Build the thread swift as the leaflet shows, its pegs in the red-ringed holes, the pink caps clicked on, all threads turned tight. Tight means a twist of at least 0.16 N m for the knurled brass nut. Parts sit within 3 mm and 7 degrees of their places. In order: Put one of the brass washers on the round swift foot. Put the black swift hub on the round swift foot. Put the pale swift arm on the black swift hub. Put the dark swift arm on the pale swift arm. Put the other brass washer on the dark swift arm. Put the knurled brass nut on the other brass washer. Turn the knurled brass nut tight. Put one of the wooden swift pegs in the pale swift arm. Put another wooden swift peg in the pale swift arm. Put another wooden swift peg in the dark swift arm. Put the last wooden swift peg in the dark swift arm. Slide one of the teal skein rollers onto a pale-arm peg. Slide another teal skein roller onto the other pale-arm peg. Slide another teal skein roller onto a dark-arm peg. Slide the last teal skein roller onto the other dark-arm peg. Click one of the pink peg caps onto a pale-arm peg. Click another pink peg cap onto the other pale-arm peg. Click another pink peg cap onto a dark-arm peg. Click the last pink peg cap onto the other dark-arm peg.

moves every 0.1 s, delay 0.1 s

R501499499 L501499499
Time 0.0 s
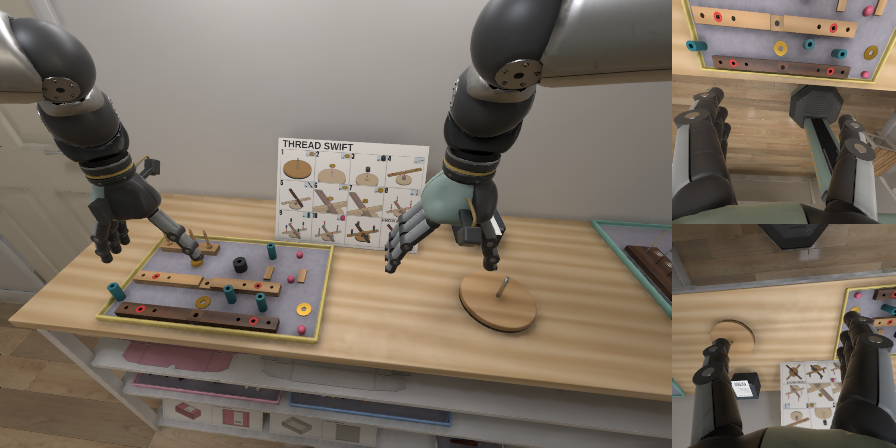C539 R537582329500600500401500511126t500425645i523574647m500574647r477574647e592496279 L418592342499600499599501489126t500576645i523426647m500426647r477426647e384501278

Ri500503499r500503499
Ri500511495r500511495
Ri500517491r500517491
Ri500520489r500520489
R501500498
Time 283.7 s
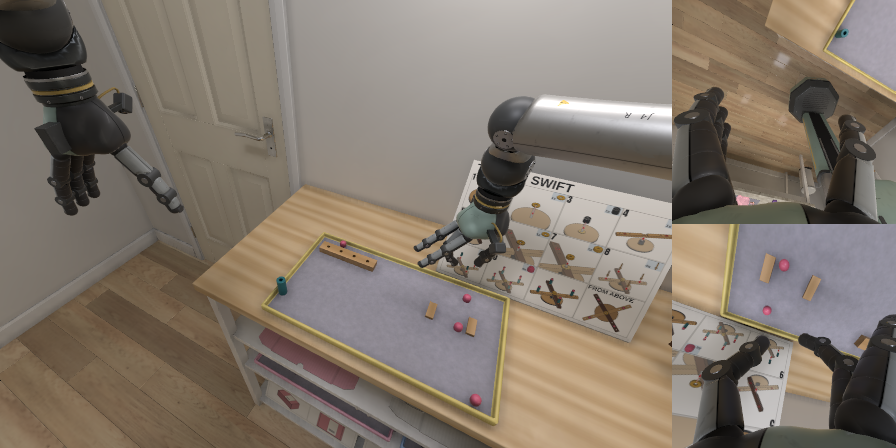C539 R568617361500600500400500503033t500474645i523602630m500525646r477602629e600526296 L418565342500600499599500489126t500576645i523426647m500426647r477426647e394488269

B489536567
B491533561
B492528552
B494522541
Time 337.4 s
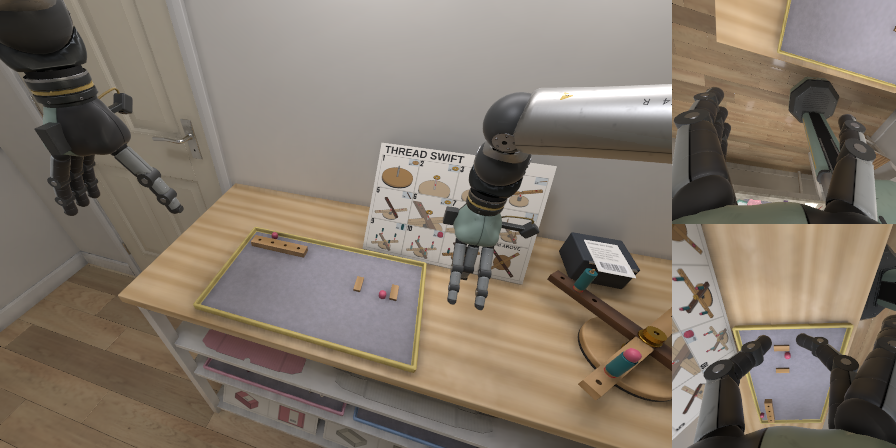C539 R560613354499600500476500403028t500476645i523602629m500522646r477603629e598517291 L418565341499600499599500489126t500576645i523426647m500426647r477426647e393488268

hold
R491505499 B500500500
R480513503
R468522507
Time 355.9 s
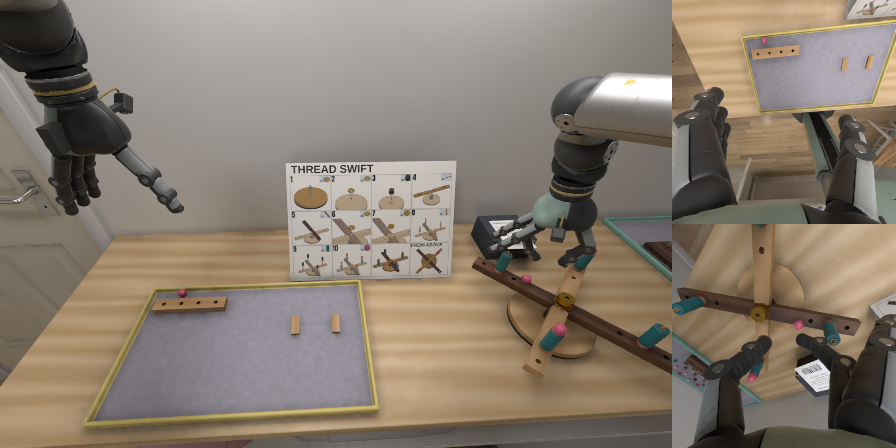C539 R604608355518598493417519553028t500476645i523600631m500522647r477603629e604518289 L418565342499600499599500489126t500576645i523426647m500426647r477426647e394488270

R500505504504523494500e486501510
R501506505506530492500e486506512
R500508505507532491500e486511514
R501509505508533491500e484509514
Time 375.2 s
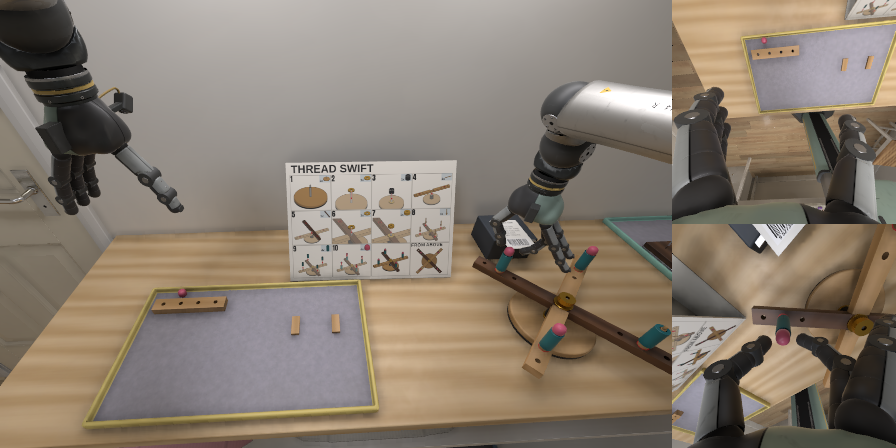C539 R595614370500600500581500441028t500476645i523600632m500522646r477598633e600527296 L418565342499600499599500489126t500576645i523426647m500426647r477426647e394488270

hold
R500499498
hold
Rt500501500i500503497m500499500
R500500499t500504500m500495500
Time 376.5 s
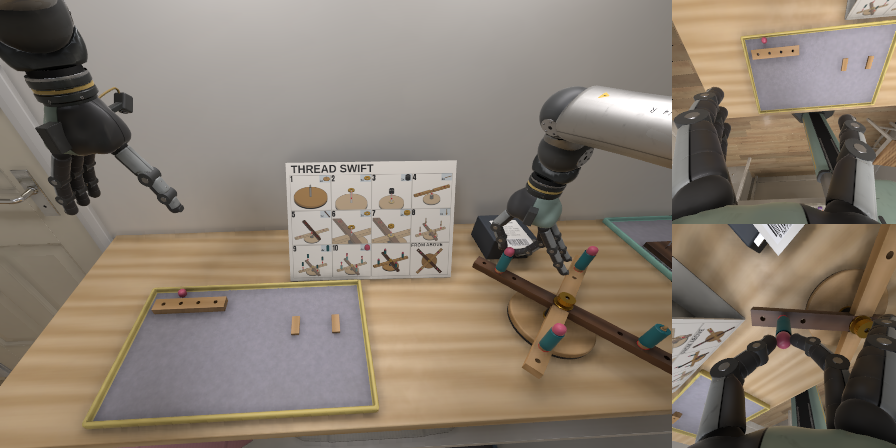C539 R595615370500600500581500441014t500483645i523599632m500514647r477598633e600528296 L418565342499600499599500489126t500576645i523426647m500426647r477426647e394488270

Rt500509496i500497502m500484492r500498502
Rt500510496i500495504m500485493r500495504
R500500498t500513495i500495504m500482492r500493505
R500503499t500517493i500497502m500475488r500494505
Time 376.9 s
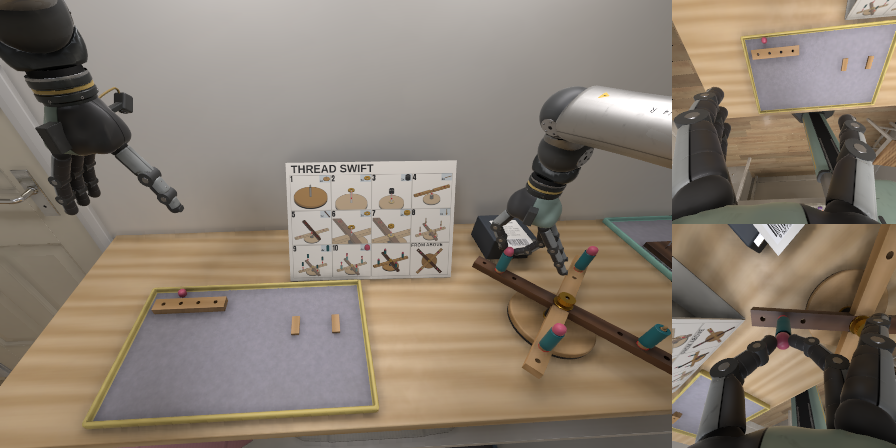C539 R595615370500600500581500441011t500483644i523593637m500512646r477596635e600528296 L418565342499600499599500489126t500576645i523426647m500426647r477426647e394488270

R500506500t500518492i500498501m500474487r500495504
R500508500t500515493i500498501m500478489r500494504
R499508500t500510496i500496503m500486494r500496503
R499509499t500508497i500494504m500488495r500498501
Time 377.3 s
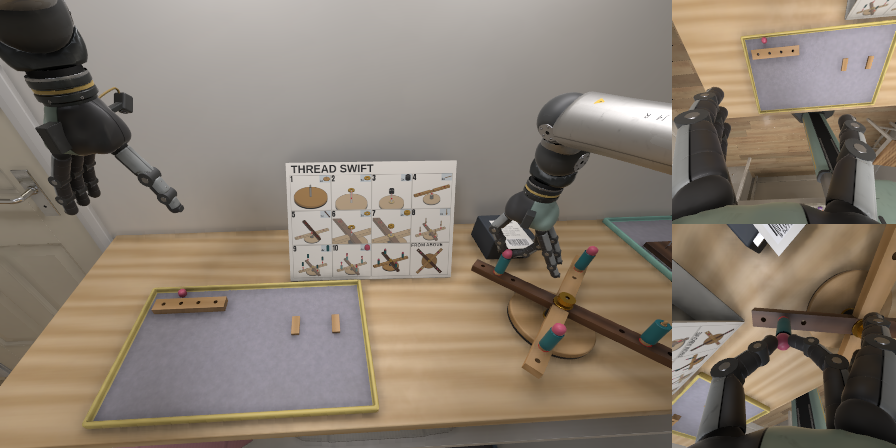C539 R595618370500600500581500441010t500484644i523590639m500512646r477588640e600529296 L418565342499600499599500489126t500576645i523426647m500426647r477426647e394488270

R500510499t500510496i500495503m500485493
R501510498t500512495i500499500m500482492
Rt500515494i500501499m500480491
Rt500517493i500499500m500478490
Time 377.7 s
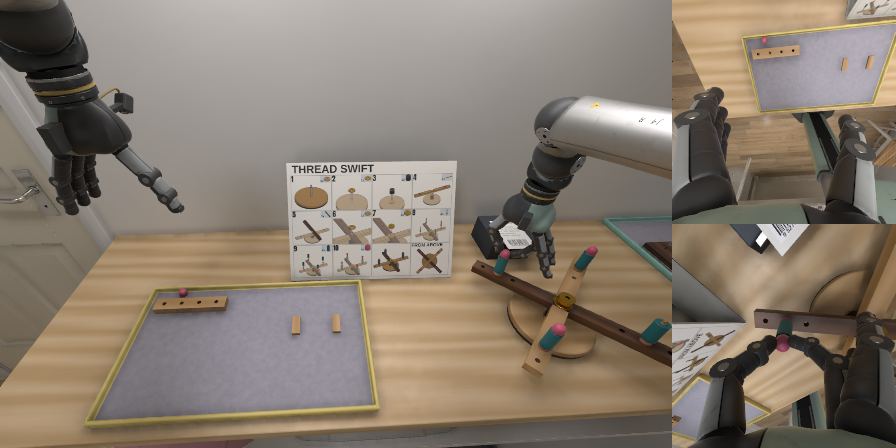C539 R595619371500600501581501441011t500483644i523585642m500511645r477584643e600530297 L418565342500600499599500489126t500576645i523426647m500426647r477426647e394488270

Rt500518492i500496502m500476488
R501506497t500517493m500476489
R502502497i500496502m500478490
R502498496t500516494i500497501m500479491
R502494496t500515494i500497501m500480491
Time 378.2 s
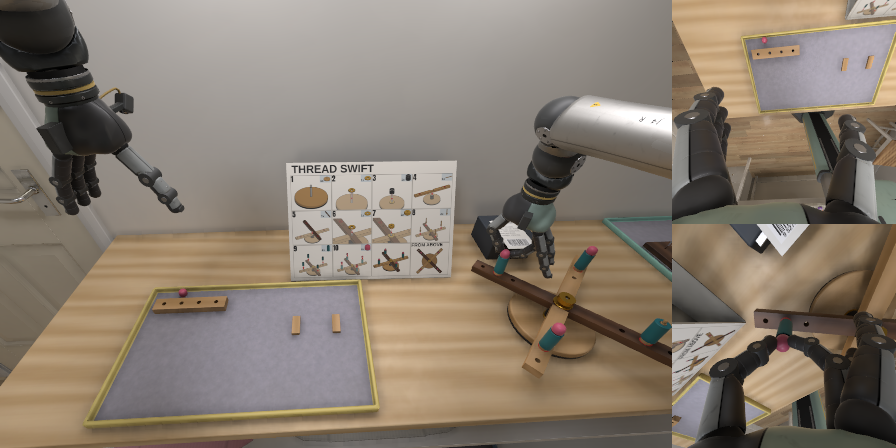C539 R595619371500600501581501441010t500484644i523582643m500511645r477584643e600530297 L418565342500600499599500489126t500576645i523426647m500426647r477426647e394488270

R502491496i500497501m500480491
R501490497t500512495m500483493
R500491498t500507498i500498501m500490497
Rt500505499m500492498
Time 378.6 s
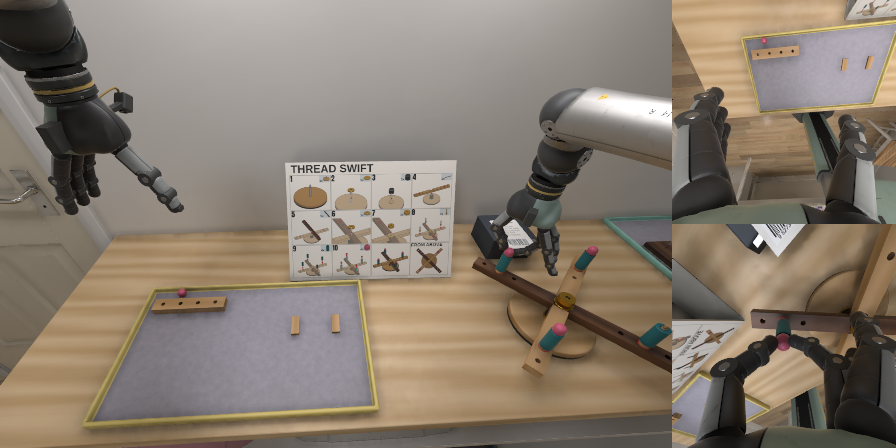C539 R595616370500600500581500441010t500484644i523579645m500512645r477584643e600528296 L418565342499600499599501489126t500576645i523426647m500426647r477426647e394488270

R500498499
Rt500506498m500491497
hold
Rt500505498m500493497r500504498
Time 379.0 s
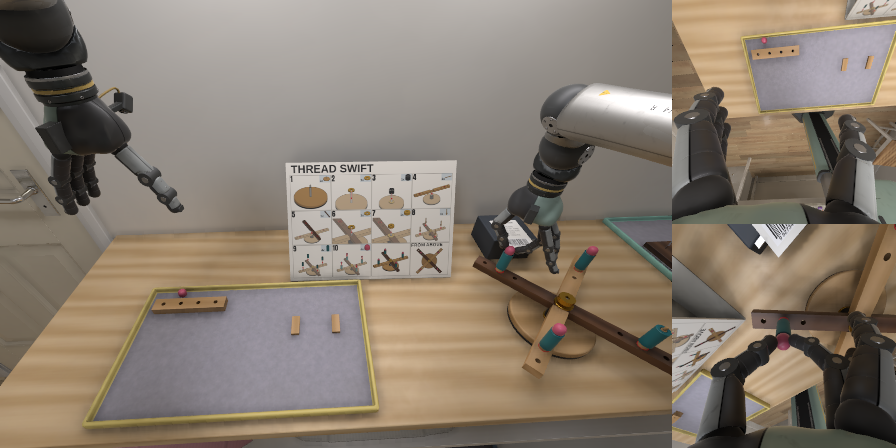C539 R595615370500600500581500441011t500484645i523577645m500513646r477584643e600527296 L418565342499600499599500489126t500576645i523426647m500426647r477426647e394488270

R500501498t500502499m500498499r500501499
R500503498t500499500m500501500r500499500
Rr500499501
Rt500499500m500501500
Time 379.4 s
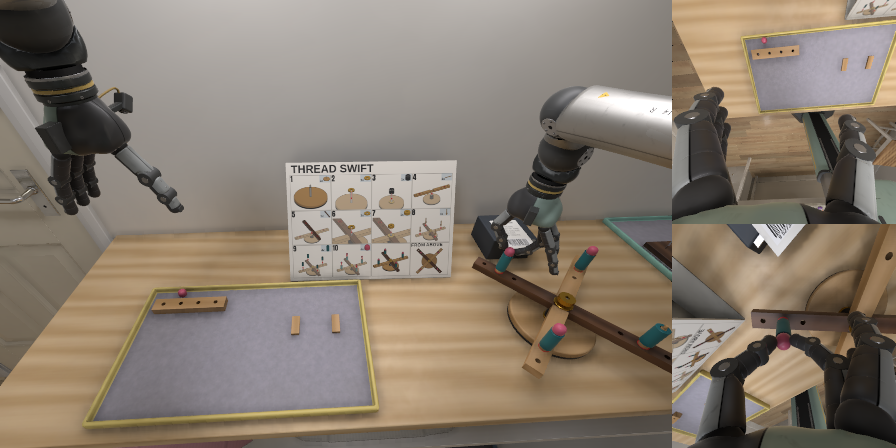C539 R595616370500600500581500441014t500483645i523577645m500514647r477584643e600528296 L418565342499600499599500489126t500576645i523426647m500426647r477426647e394488270

R498499497t500498500
R497499495t500496500i500505498m500504500r500502499
Rt500493500i500512494m500507500r500508495
Rt500495500i500516491r500509494
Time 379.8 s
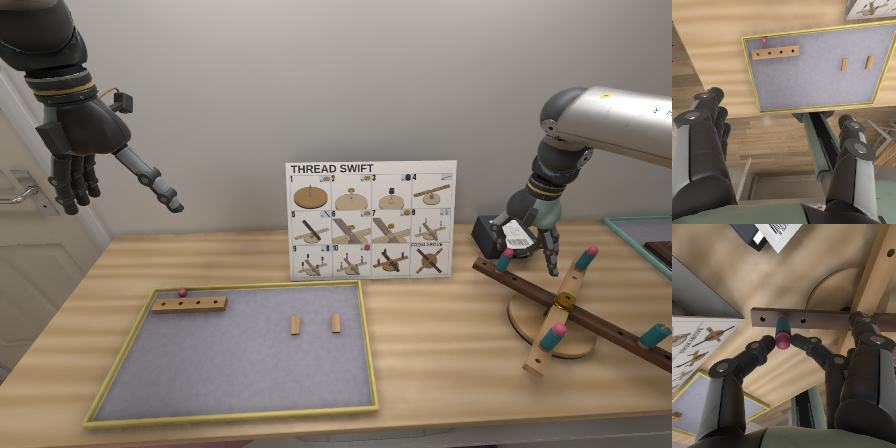C539 R595615369500600500581500441018t500480645i523579645m500516647r477586642e601528295 L418565342499600499599500489126t500576645i523426647m500426647r477426647e394488270

Rt500497500i500514492r500512491
Ri500512491
Ri500510492r500505496
Rr500504497
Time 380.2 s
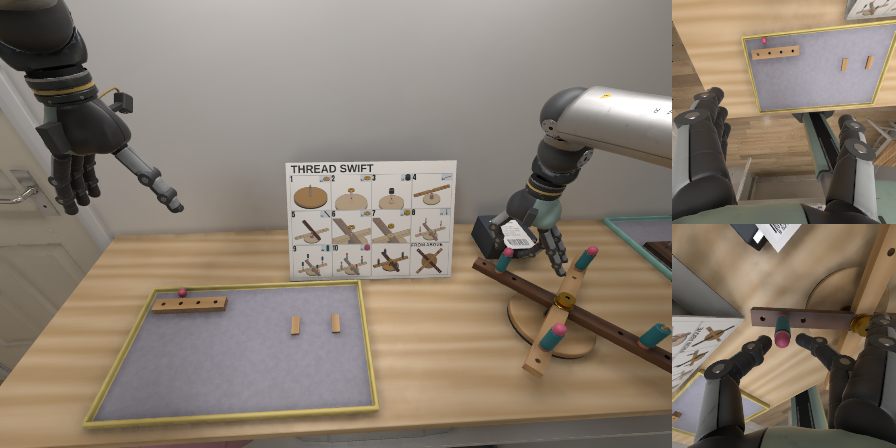C539 R595615369500600500581500441027t500477645i523596635m500522647r477596635e601528295 L418565342499600499599500489126t500576645i523426647m500426647r477426647e394488270

R499500498t500503500i500506495m500496500r500507494
Rt500505500m500494500
hold
R500499499t500505500m500494500
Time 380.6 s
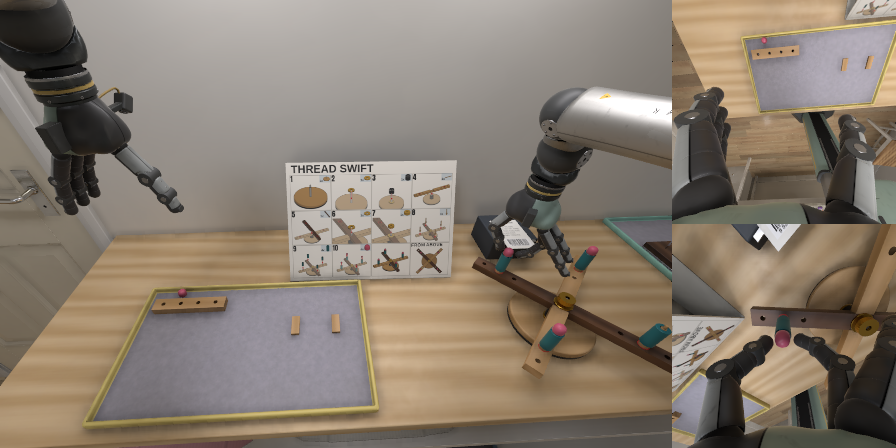C539 R594616369500600500581500441021t500479645i523602629m500518647r477602630e601528295 L418565342499600499599500489126t500576645i523426647m500426647r477426647e394488270

Rt500505500m500494500
Rt500505500m500494500
Rt500502499m500496498
Rt500505498i500497503m500490496r500498502
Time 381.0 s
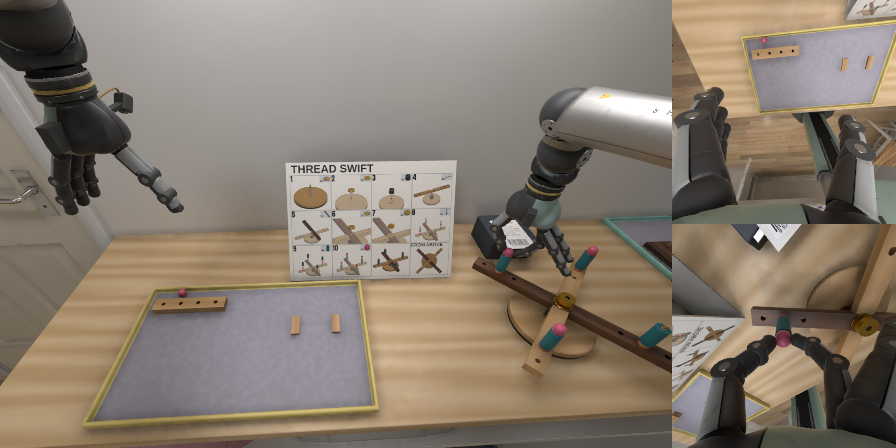C539 R594616369500600500581500441015t500482645i523603629m500515648r477603629e601528295 L418565342499600499599500489126t500576645i523426647m500426647r477426647e394488270

R500498499t500509496i500494505m500485493r500495505
R500495499t500510496m500484493r500492506
R500493498t500511496i500494505m500484493r500493506
R500493498i500494505r500494505
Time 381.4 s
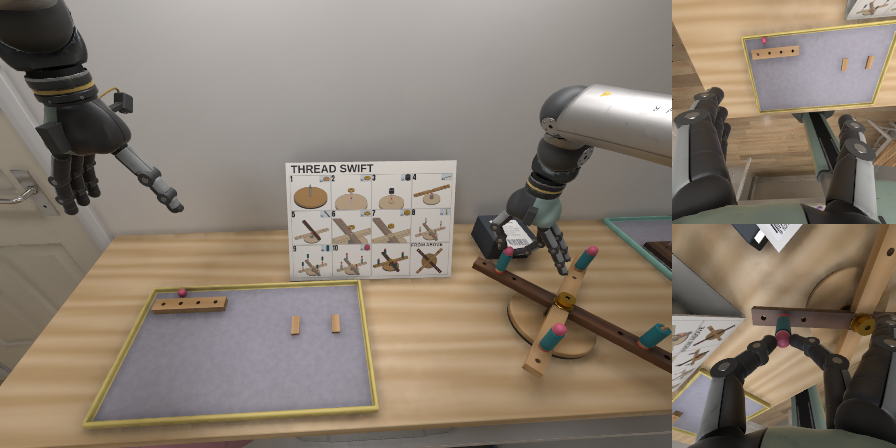C539 R594614369500600500581500441012t500483645i523597634m500513646r477596634e601527295 L418565342499600499599500489126t500576645i523426647m500426647r477426647e394488270

R500494499i500494505r500493505
R500497499i500493505
hold
Rr500496503
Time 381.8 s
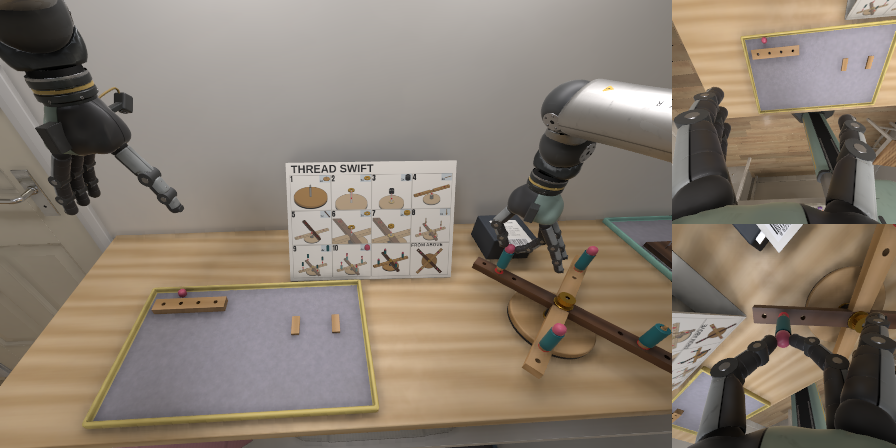C539 R594613369500600500581500441012t500483645i523591639m500513646r477589640e601526295 L418565342499600499599500489126t500576645i523426647m500426647r477426647e394488270

Ri500498501r500495503
R500501498i500497502r500496502
R499505497i500497502r500499500
R499506498i500497502r500499500
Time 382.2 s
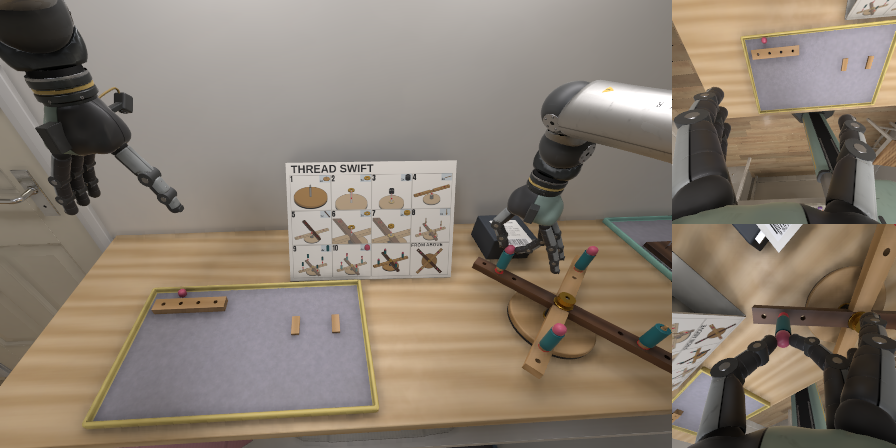C539 R594614369500600500581500441012t500483645i523587641m500513646r477584643e601526295 L418565342499600499599500489126t500576645i523426647m500426647r477426647e394488270

R499503498i500499500r500497501
hold
Rr500495502
Ri500497501r500495502
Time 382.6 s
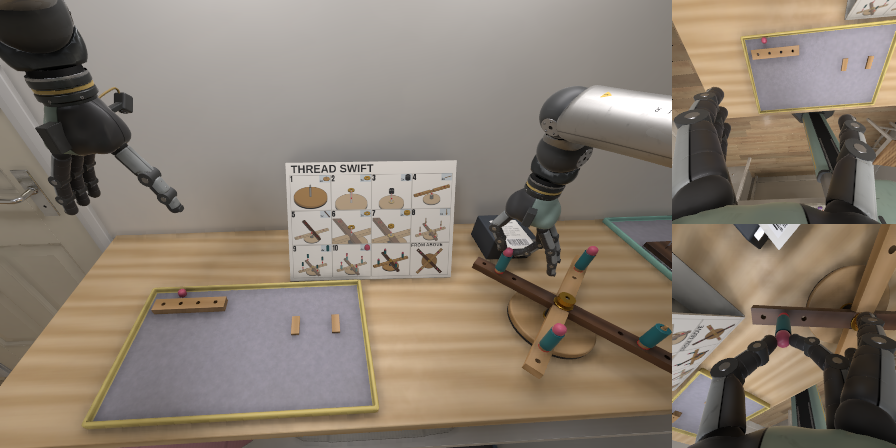C539 R594615369500600500581500441012t500483645i523585642m500513646r477581644e601527295 L418565342499600499599500489126t500576645i523426647m500426647r477426647e394488270

R500500499t500505498i500498501m500492497r500499501
R500501499t500501500i500500501m500499500r500502499
Rt500499500m500501500
Rt500499500i500501500r500502499
Rt500499500m500500499
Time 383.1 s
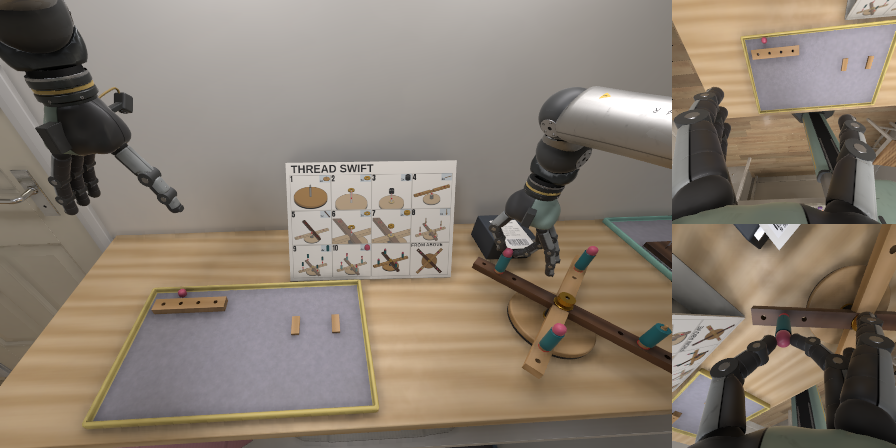C539 R594616369500600500581500441015t500482645i523586642m500515647r477581644e601528295 L418565342499600499599500489126t500576645i523426647m500426647r477426647e394488270

Rt500499500i500502498m500501500
R499497497500501500500t500495500i500503498m500505500r500501499
R497491494500503500500t500492500i500507495m500508500r500511494
R491489488500508500500t500494500i500513491m500506500r500514492
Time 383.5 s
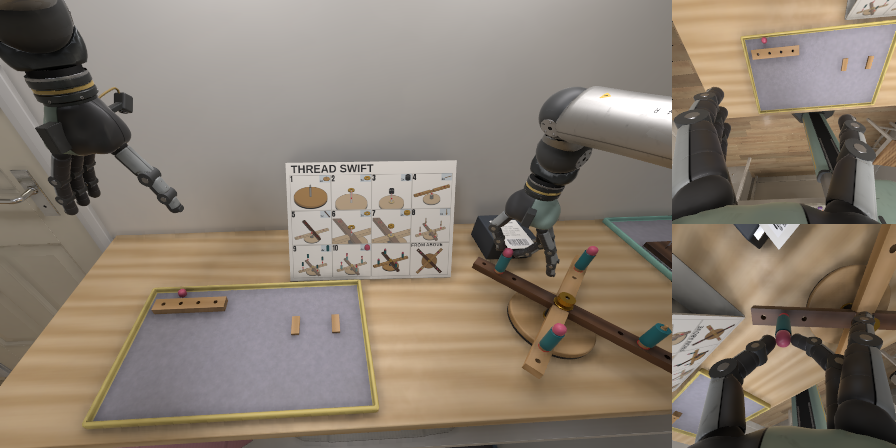C539 R594615369500600500581500441018t500481645i523584643m500516647r477582643e601527295 L418565342499600499599500489126t500576645i523426647m500426647r477426647e394488270

R483494480500515500500t500498500r500513491e510494491
R475498472500523500500i500511492r500509493e513493488
R467499465500530500500r500507494e514493486
R462499467500534500500r500508493e506492491
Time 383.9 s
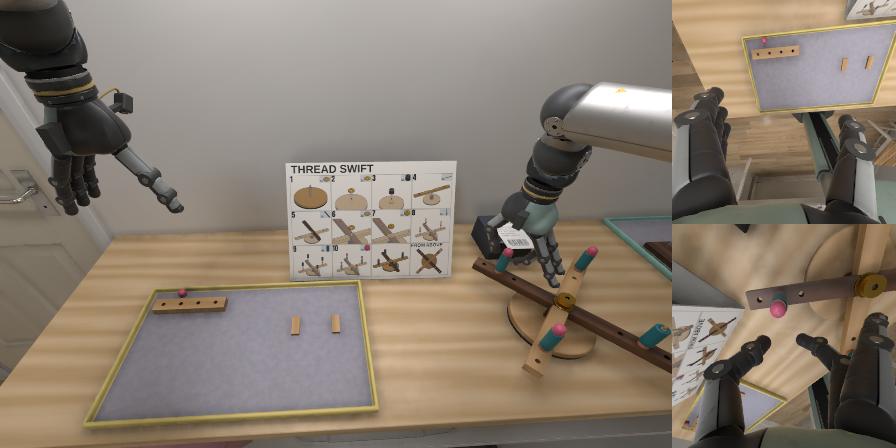C539 R587613361500600500565500424029t500476645i523593637m500522647r477595636e607524290 L418565342499600499599500489126t500576645i523426647m500426647r477426647e394488270

R460499476499536501500i500504497e497494499
R459499488499536501500r500504496e486494508
R459500500499535500500i500504497r500504496e477495515
R458499512500535500500i500504496e469500522
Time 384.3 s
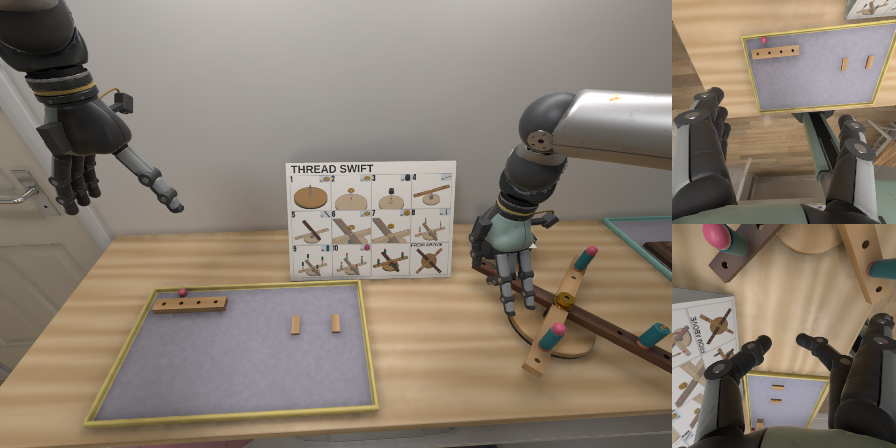C539 R569613351500600501518501402028t500476645i523596635m500522647r477600632e607521289 L418565342499600499599501489126t500576645i523426647m500426647r477426647e394488270

R459499522500535500500i500504496e461502525
R463500526500531501500e457501524
R468499525500526501500i500507494
R477499519500520500500
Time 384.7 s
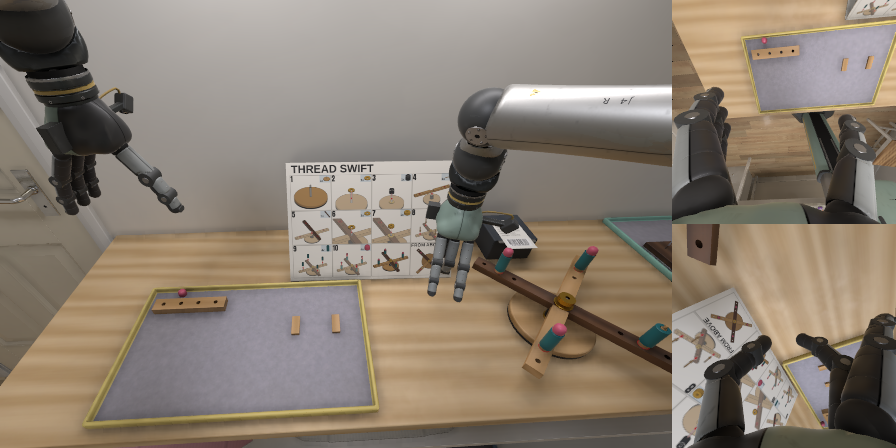C539 R552613359500600500467500406028t500476645i523597634m500522647r477599632e591520298 L418565342499600499599501489126t500576645i523426647m500426647r477426647e394488270

R486499512500513500500
R493499506501507501500i500502498
R498499502
hold
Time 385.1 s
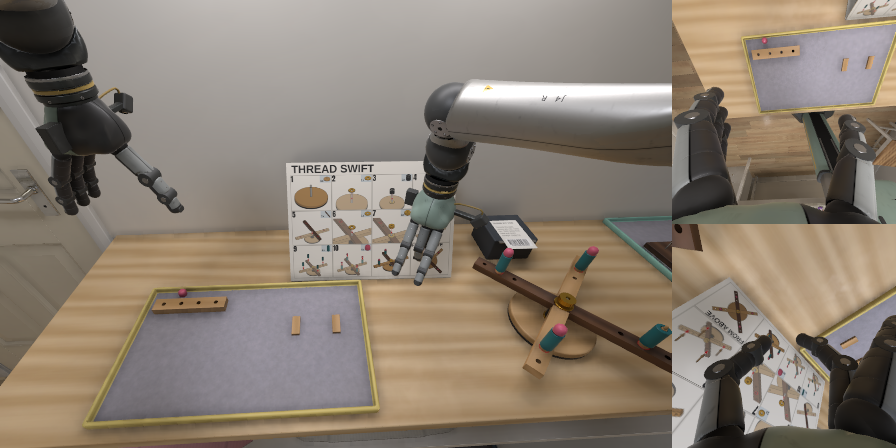C539 R544613366500600500447500415028t500476645i523603629m500522647r477600632e582523302 L418565342500600499599500489126t500576645i523426647m500426647r477426647e394488270

R501499498500500500500
hold
R500499499 B500503503
B501511513
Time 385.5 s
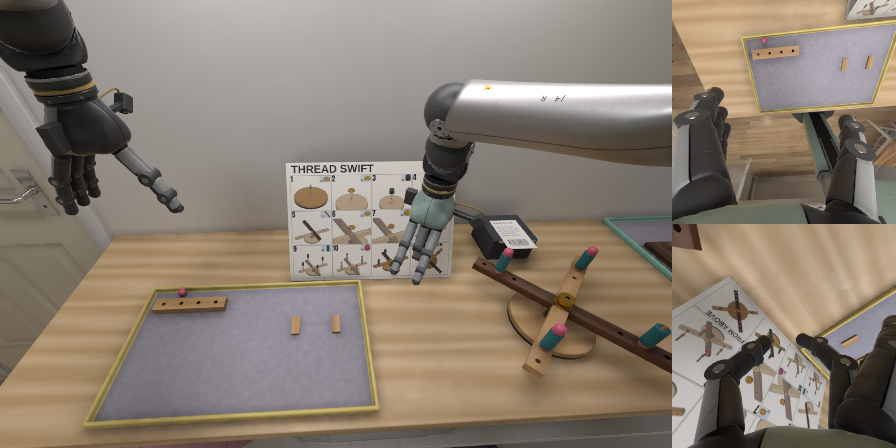C539 R544613366500600500447500415028t500476645i523603629m500522647r477600632e582523303 L418565342499600499599500489126t500576645i523426647m500426647r477426647e394488270

B501522527
B501533541
B501542553
B501550562
